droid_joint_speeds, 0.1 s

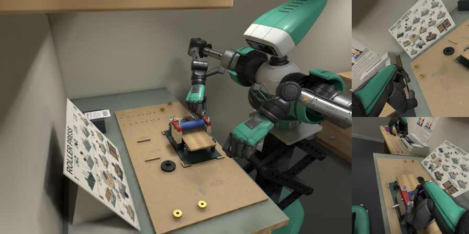R joints 122 62 -101 135 93 -49 34, 393 -47 925, -17 17 -97, 71 71 0, 6, tips 18 32 107, 18 60 108, 7 45 63, -10 43 56, -22 42 51. L joints 146 91 -111 131 79 -78 41, 457 311 985, 1 0 -100, -100 0 -1, 12, tips 17 -28 107, 17 -66 108, 7 -43 74, -10 -40 66, -21 -39 59. Torso joints 162. Base. Camera 831 767 1415, -32 -82 -47, -93 36 1

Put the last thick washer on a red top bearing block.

[0.00, 0.00, 0.00, 0.00, 0.00, 0.00, 0.00, 0.89, -0.001, -0.019, 0.000, -0.006, 0.028, 0.000, 0.000, -0.005, 0.020, 0.001, -0.011, 0.021, 0.003, -0.010, 0.009, 0.00, 0.00, 0.00, 0.00, 0.00, 0.00, 0.00, 0.87, 0.000, 0.000, 0.000, 0.000, 0.000, 0.000, 0.000, 0.000, 0.000, 0.000, 0.000, 0.000, 0.000, 0.000, 0.000, 0.000, 0.000, 0.000, 0.00]
